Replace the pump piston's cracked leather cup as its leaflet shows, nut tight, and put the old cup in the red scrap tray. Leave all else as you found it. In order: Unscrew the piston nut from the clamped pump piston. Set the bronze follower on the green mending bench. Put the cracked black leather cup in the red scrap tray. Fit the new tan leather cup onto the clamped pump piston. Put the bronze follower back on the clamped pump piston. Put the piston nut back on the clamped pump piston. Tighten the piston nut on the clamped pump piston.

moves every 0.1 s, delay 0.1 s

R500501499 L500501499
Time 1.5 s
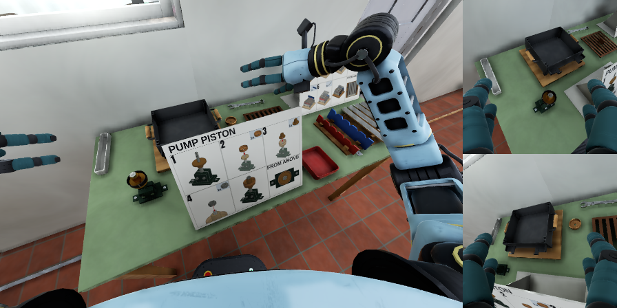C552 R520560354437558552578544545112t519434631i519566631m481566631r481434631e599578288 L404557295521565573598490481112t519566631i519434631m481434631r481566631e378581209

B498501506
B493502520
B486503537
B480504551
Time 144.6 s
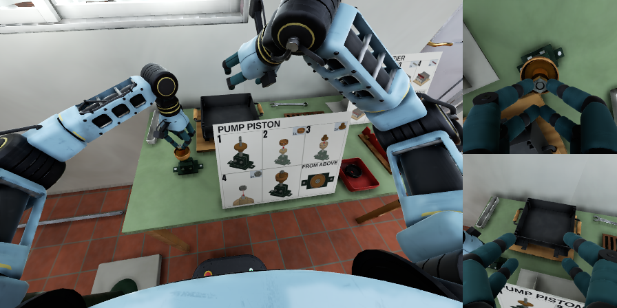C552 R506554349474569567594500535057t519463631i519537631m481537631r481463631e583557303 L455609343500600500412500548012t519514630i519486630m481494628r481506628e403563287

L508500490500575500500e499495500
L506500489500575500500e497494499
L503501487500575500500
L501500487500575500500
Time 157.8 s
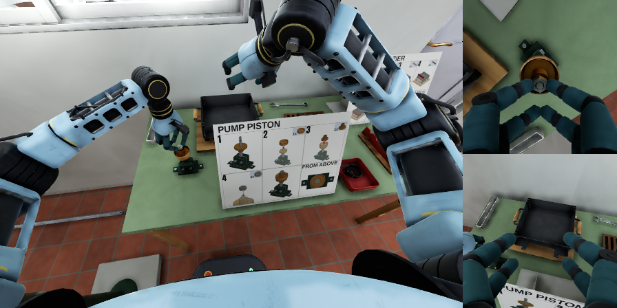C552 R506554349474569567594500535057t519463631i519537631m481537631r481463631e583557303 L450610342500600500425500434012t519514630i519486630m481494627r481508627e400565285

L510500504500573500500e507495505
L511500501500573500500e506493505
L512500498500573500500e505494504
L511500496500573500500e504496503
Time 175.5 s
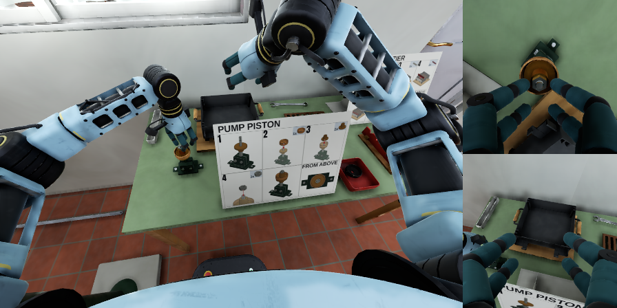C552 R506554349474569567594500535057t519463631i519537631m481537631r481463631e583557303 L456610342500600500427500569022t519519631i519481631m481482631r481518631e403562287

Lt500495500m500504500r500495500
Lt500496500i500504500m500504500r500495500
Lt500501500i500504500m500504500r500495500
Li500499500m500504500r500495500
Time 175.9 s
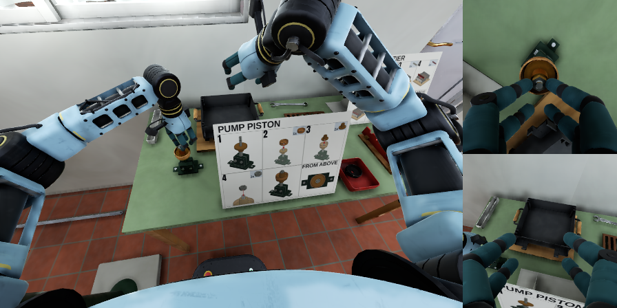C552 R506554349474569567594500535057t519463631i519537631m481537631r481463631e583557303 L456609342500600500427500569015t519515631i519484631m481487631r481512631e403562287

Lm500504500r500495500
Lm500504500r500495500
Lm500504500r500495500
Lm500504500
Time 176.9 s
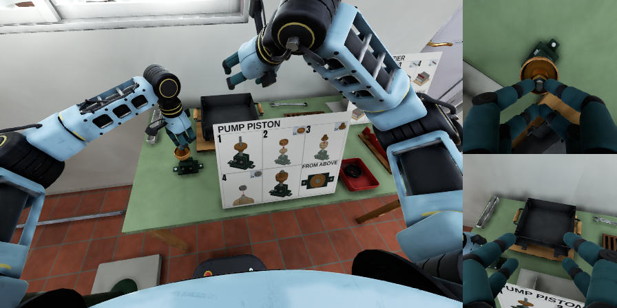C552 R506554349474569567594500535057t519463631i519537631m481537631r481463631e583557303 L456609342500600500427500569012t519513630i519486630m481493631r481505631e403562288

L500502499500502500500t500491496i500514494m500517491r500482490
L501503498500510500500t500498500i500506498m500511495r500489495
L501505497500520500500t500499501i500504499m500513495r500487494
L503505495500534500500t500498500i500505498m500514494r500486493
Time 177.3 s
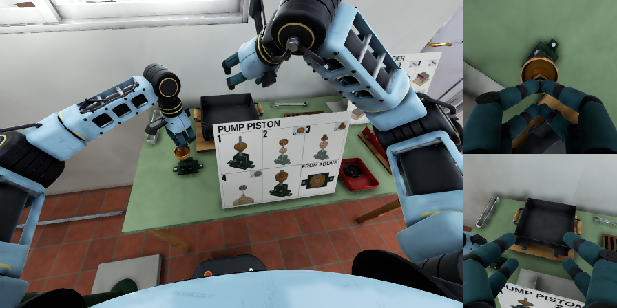C552 R506554349474569567594500535057t519463631i519537631m481537631r481463631e583557303 L457609342500600500431500573001t519509628i519492628m481493631r481505631e403562288

L503506493500546500500i500507498m500515493r500484492
L503507491500554500500t500497499i500508497m500517492r500483491e496497498
L502508491500555500500t500496498i500509496m500518490r500482490
L500508491500549500500t500495498i500510495m500519490r500481489
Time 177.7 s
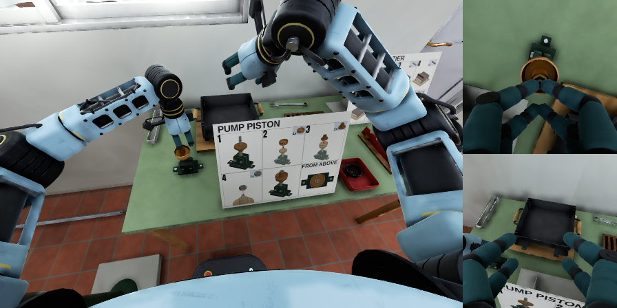C552 R506554349474569567594500535057t519463631i519537631m481537631r481463631e583557303 L458609340499600500475500597001t519509628i519491628m481494631r481505631e403561288

L499508493499540499500t499494498i500512495m500520489r500479488
L498508494499532499500t499493497i500513494m500521488r500478487
L499508495499526499500
L499508496499522499500t499490496i500515492m500523486r500476485
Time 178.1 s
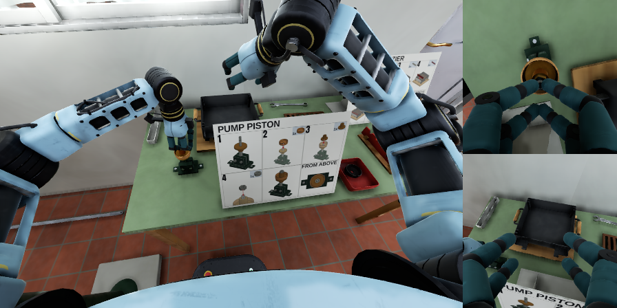C552 R506554349474569567594500535057t519463631i519537631m481537631r481463631e583557303 L458609338499600500516500599003t520510628i519491628m481494631r481504631e402561287

L499508497499519499500i500516492m500524486r500475485
L499508497499515499500t499489495i500518491m500525484r500474483
L499508498499512499500
L499508498499508499500t499487494i500520489m500527482r500472481
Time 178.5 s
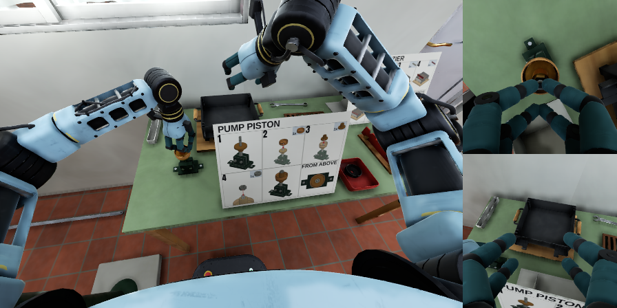C552 R506554349474569567594500535057t519463631i519537631m481537631r481463631e583557303 L457609337499600500537500593003t520510628i519491628m481494631r481504631e401561287

hold
Lt499486494i500522488m500529481r500470480
Lt498485493i500523487m500530480r500469478
Lt498484492i500524486m500531478r500468477
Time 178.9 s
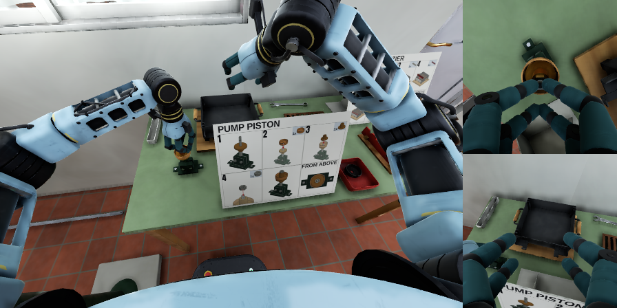C552 R506554349474569567594500535057t519463631i519537631m481537631r481463631e583557303 L457609337499600500543500590003t520510628i519491628m481494631r481504631e401561287

Li500525485r500468476
L500507499t499486493i500522488m500528481r500471480
L500505499t499495498i500510496m500513492r500488491
L500504499t499506502i500495502m500493499r500508499
Lt499510503i500489503m500486500r500516500
Lt499512503i500487504
Lt499513503i500487503m500490501
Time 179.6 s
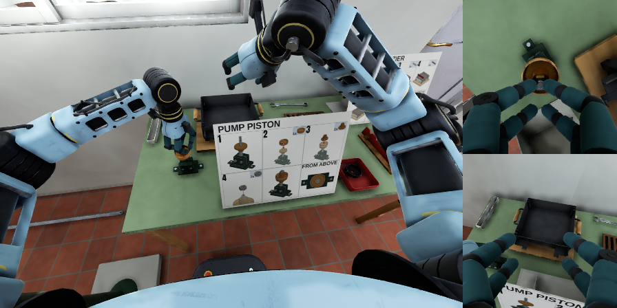C552 R506554349474569567594500535057t519463631i519537631m481537631r481463631e583557303 L457609337499600500544501590018t519517630i519483630m481484630r481516631e401561286

L500502499500500499500i500495501
Lt500501500i500499500
L500500499t500498500i500502500
Lt500497500
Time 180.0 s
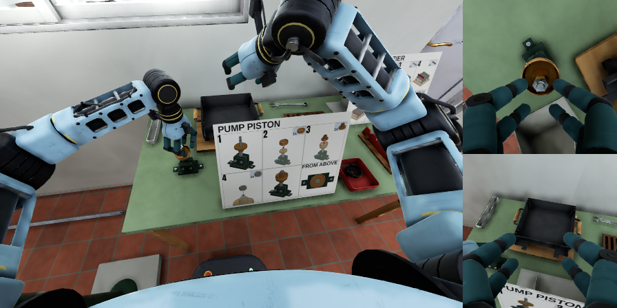C552 R506554349474569567594500535057t519463631i519537631m481537631r481463631e583557303 L457610337500600500544500590028t518522631i519478631m481480631r481520631e401561286

L501501500500498500500
L501501501500485500500
L502501504500468500500
L502500507500450500500
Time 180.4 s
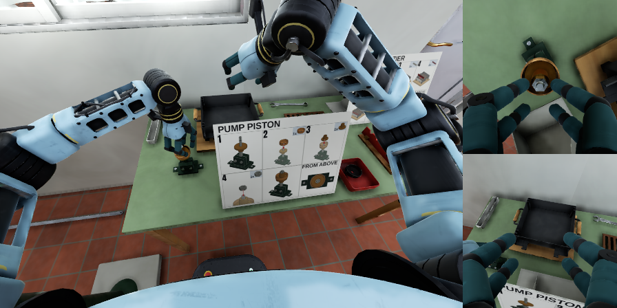C552 R506554349474569567594500535057t519463631i519537631m481537631r481463631e583557303 L458610337500600500530500595025t518520631i519480631m481480631r481520631e401561286

L501500509500439500500e507501504
Re498502500 L499501510500432500500e506500504
L496501510501429501500e505500503
L494501509500428501500e504502502
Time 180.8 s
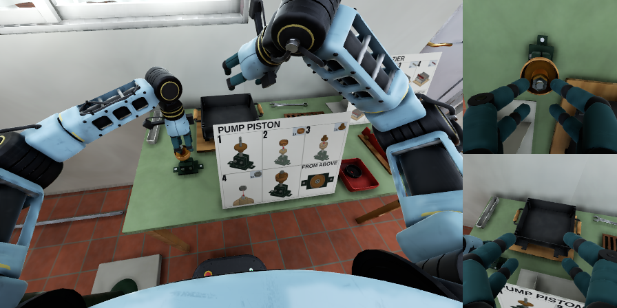C552 R506554349474570567594500535057t519463631i519537631m481537631r481463631e583558303 L457610341500600499458501591025t518520631i519480631m481480631r481520631e403562287

L493500507500431500500t500499500i500502500r500499500e502503501
L493500505500445500500i500501500m500501500e500501500
L495501502501462500500
L497501500500480500500
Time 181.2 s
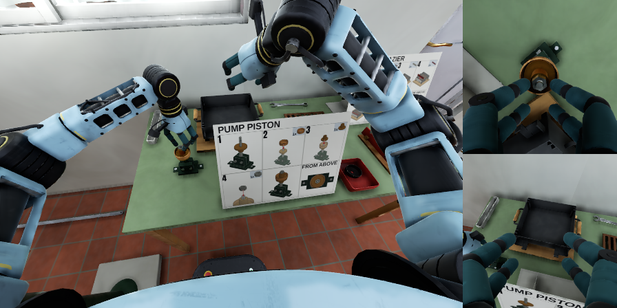C552 R506554349474569567594500535057t519463631i519537631m481537631r481463631e583558303 L455610343500600500411500545023t518520631i519481631m481480631r481520631e403562287

hold
hold
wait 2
Lt500495500i500506500m500504500r500495500
hold
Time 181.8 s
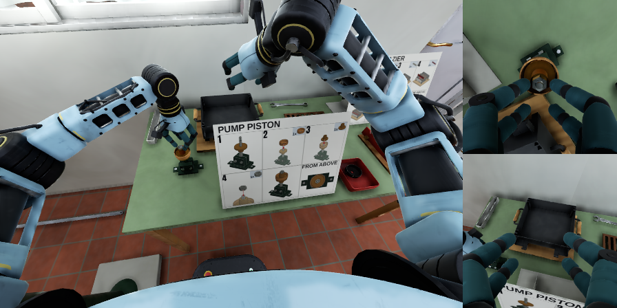C552 R506554349474569567594500535057t519463631i519537631m481537631r481463631e583558303 L455610343500600499408501538022t518519631i519481631m481481631r481519631e403562287

Lt500495500i500506500m500504500r500495500
Lt500495500i500501500m500504500r500495500
Lt500499500m500504500r500495500
Lm500504500r500495500
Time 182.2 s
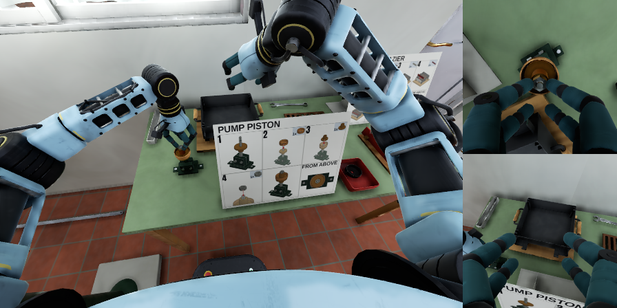C552 R506554349474569567594500535057t519463631i519537631m481537631r481463631e583558303 L455610343500600499408500538014t518514632i519484632m481486631r481513631e403562287

Li500501499m500504500r500495500
Lm500504500r500495500
Lm500504500r500495500
Lm500504500r500496500
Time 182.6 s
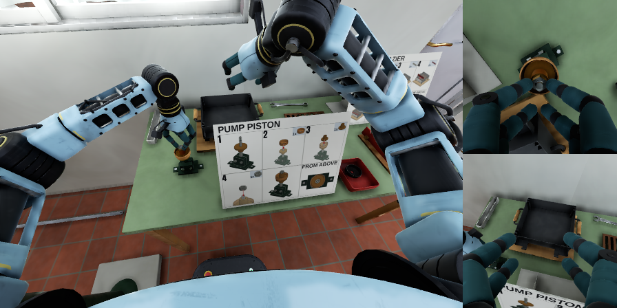C552 R506554349474569567594500535057t519463631i519537631m481537631r481463631e583558303 L455610343500600499408500539015t518515632i519484631m481490631r481507631e403562287

Lm500504500
Lt500498499i500502499m500501499
Lt500486494i500520492m500518491r500482490
Lt500475487i500536479m500533477r500466475
Lt500469480i500544466m500541464r500459462
Lm500539465r500460463
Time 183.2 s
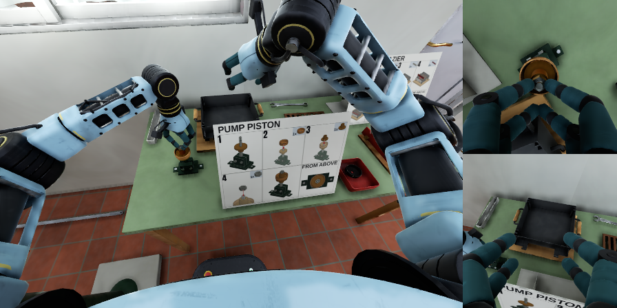C552 R506554349474569567594500535057t519463631i519537631m481537631r481463631e583558303 L455609343500600500408501539005t518509629i519488630m481494630r481504631e403562288

R500501499 L500504499500502500500t500477484i500535472m500538466r500461464
L501505499501507500500t500476484i500536471m500539465r500460463
L502505498501512500500m500539466
L502506498500515500500
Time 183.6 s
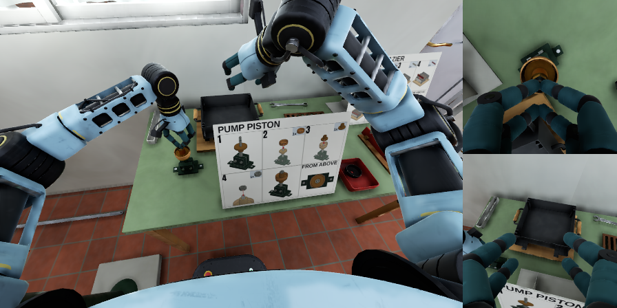C552 R506554349474569567594500535057t519463631i519537631m481537631r481463631e583558303 L455609343500600500409500542000t519507628i519492628m481495630r481504630e403562288

L502507498500515500500
L502508498500513500500
L501508498501509500500
hold
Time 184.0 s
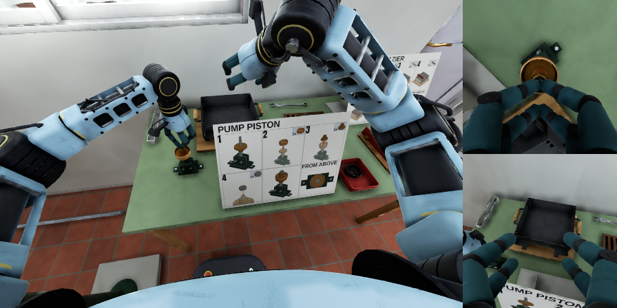C552 R506554349474569567594500535057t519463631i519537631m481537631r481463631e583558303 L456609343500600500417500555000t519508628i519492628m481495630r481504630e404562288

hold
hold
L500508498500506499500
L501508498500511499500
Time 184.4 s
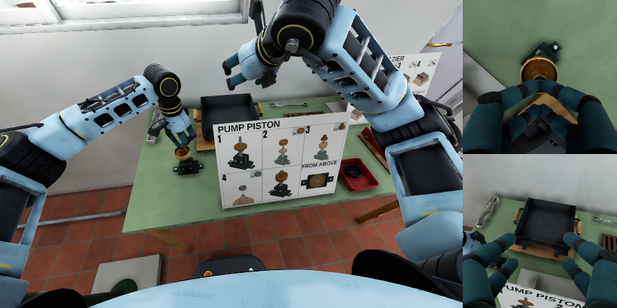C552 R506554349474569567594500535057t519463631i519537631m481537631r481463631e583558303 L456609343499600500418500557000t519508628i519492628m481495630r481504630e404562288

L501508498500513499500
L501508498500513500500
L501508498500512500500
L501508498501510500500
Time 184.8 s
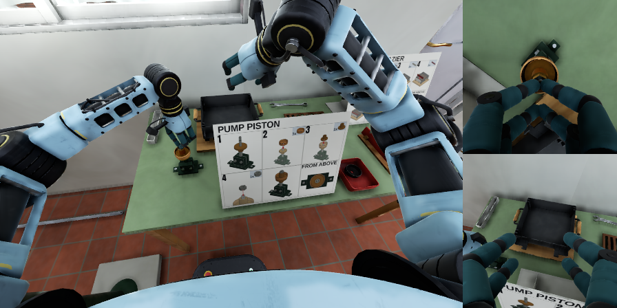C552 R506554349474569567594500535057t519463631i519537631m481537631r481463631e583558303 L456609343499600499426500567000t519508628i519492629m481495630r481504630e404562289

L500508498
hold
L499508499500502499500
hold
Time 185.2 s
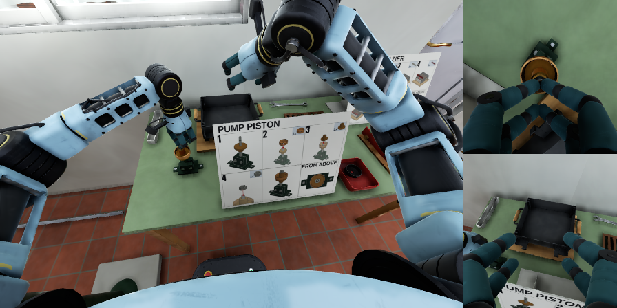C552 R506554349474569567594500535057t519463631i519537631m481537631r481463631e583558303 L457609343499600500430499572000t520508628i519492629m481495630r481504630e404562288

hold
hold
L500508498500505499500
L500508498500508499500
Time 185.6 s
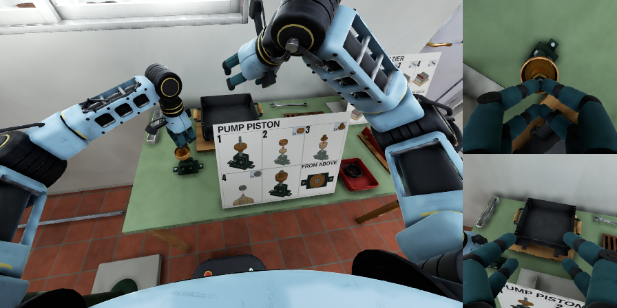C552 R506554349474569567594500535057t519463631i519537631m481537631r481463631e583558303 L457609343499600499431500572000t520508628i519492629m481495630r481504630e404562288

L500508498501509499500
L500508498501509499500
L500508498501508499500
L500508498500507499500
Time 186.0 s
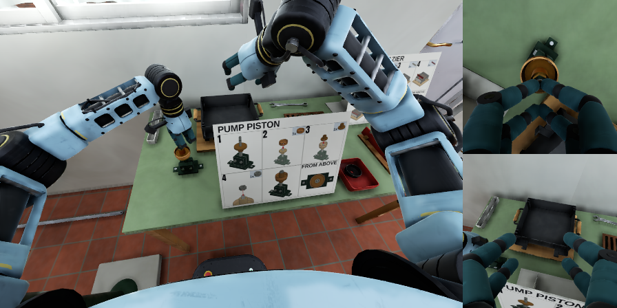C552 R506554349474569567594500535057t519463631i519537631m481537631r481463631e583558303 L457609342500600500436500577000t520509628i519492629m481495630r481504630e404562288

hold
hold
hold
hold
L499508498500505500500
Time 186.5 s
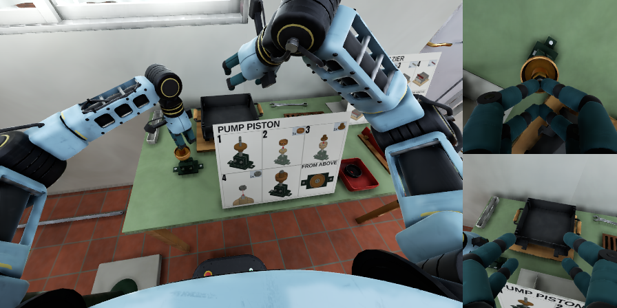C552 R506554349474569567594500535057t519463631i519537631m481537631r481463631e583558303 L457609342500600500439500579001t520509628i519492629m481495630r481504630e404562288

L499508498500508500500
L500508497500510500500
L499508497500509499500
L499508498500508499500
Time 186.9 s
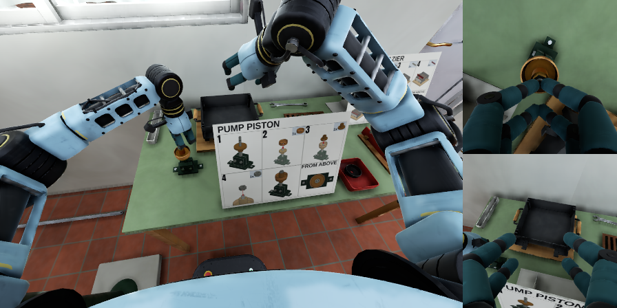C552 R506554349474569567594501535057t519463631i519537631m481537631r481463631e583558303 L457609342499600500445500584001t520509628i519492629m481495630r481504630e404562288

L499508498500507499500
hold
hold
hold
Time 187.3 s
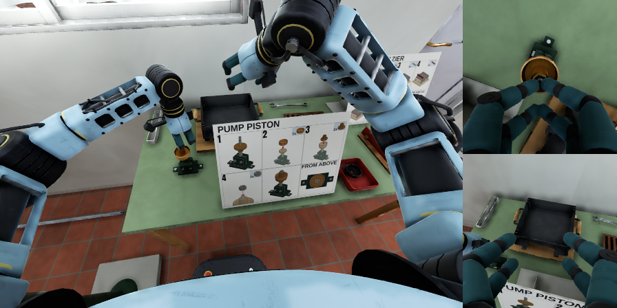C552 R506554349474569567594501535057t519463631i519537631m481537631r481463631e583558303 L457609342499600499449500586001t521509628i519492629m481495630r481504630e404562288

hold
L499508498501504499500
L499508498501506499500
L499508498500508499500
L499508498500508499500
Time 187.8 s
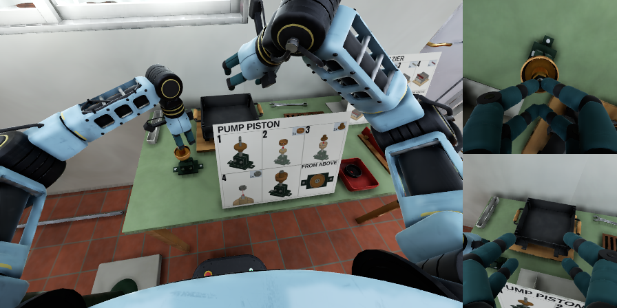C552 R506554349474569567594500535057t519463631i519537631m481537631r481463631e583558303 L458609342500600500452500588001t521509628i519492629m481495630r481504630e403562288

L499509498500507500500
L499509498500506500500
hold
L498508499500503499500
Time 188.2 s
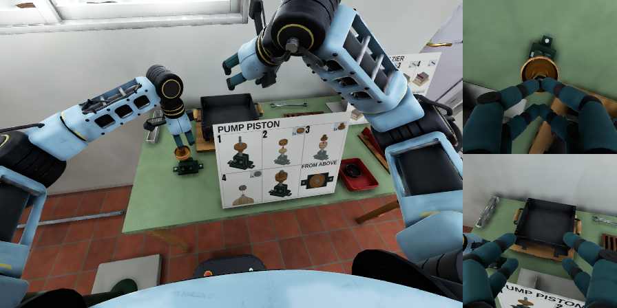C552 R506554349474569567594500535057t519463631i519537631m481537631r481463631e583558303 L458609341499600500457500590002t521509629i519491629m481495630r481504630e404562288

hold
hold
L499506499i500536471m500538467r500461464
L499505499t498481489i500528481m500529478r500470476
L499504499t498497499i500508496m500507495r500494494
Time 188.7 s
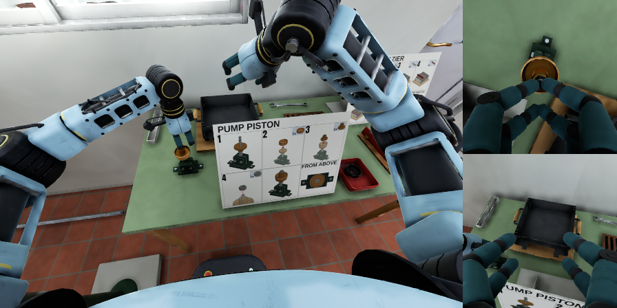C552 R506554349474569567594500535057t519463631i519537631m481537631r481463631e583558303 L458609341499600500457500590002t521509629i519491629m481494630r481504630e404562288

Lt498507502i500493502m500490501r500512500
L499501499t498522502i500478502m500476501r500525501
L499497499t499531502i500468502m500473502r500528502
L499489499t499523501i500468500r500521501
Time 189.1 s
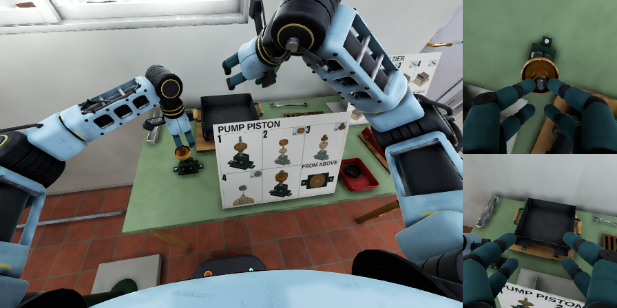C552 R506554349474570567594500535057t519463631i519537631m481537631r481463631e583558303 L457609341500600500458500591037t519528631i519475631m481476631r481523631e403562288

L498480498502500500500t500507500i500488500e497487500
L493474495505498500500t500498500i500499500e488486494
L485471492509496500500i500505501
L473472486516493500500
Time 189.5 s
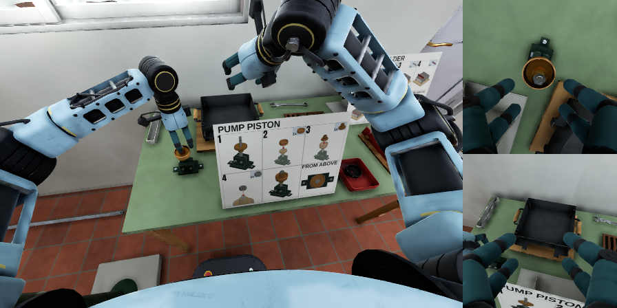C552 R506554349474569567594500535057t519463631i519537631m481537631r481463631e583558303 L456602340500600503457497590057t519535631i519463631m481467631r481533631e402559287

L463474481522490500500
L454477476528488500500
L449479473530486500500
L450482474529487501500
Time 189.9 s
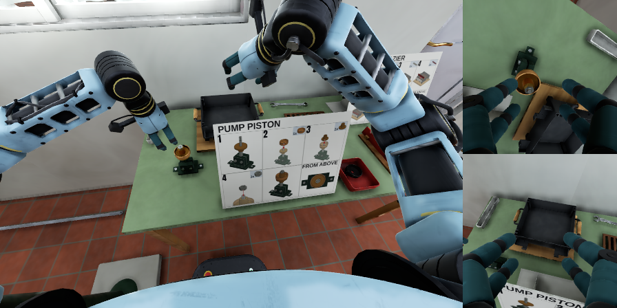C552 R506553349474569567594501535057t519463631i519537631m481537631r481463631e583558303 L442592334498594533446471579053t519535631i519465631m481466631r481534631e383556271

L456485476526488501500
L467489482520491501500
L478493487514494500500
L488496493
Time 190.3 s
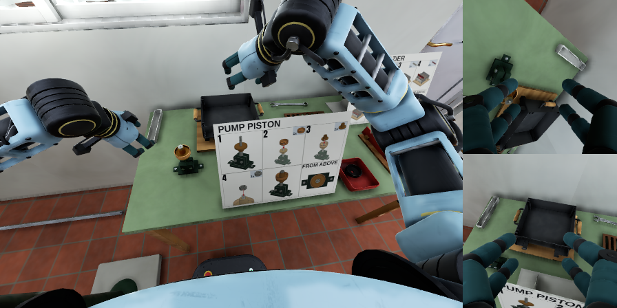C552 R506553349474569567594500535057t519463631i519537631m481537631r481463631e583558303 L429588328492583556438452562053t519535631i519466631m481466631r481534631e373555252

L494499496
hold
hold
hold
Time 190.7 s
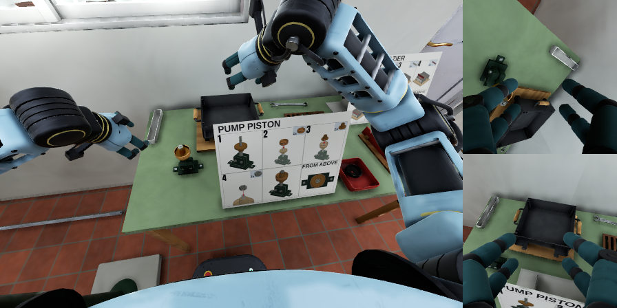C552 R506554349474570567594500535057t519463631i519537631m481537631r481463631e583558303 L427587328492581558437451560053t519535631i519466631m481466631r481534631e372555250

hold
hold
hold
hold
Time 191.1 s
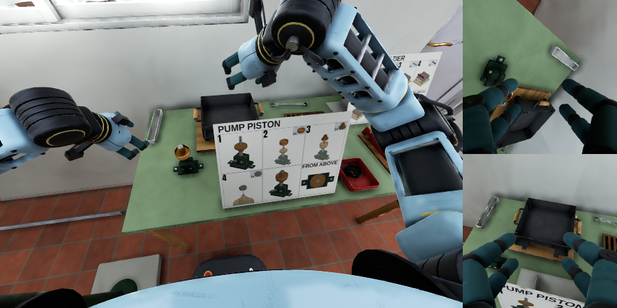C552 R506554349474569567594500535057t519463631i519537631m481537631r481463631e583558303 L427587328492581558437451560053t519535631i519466631m481466631r481534631e372555250

hold
hold
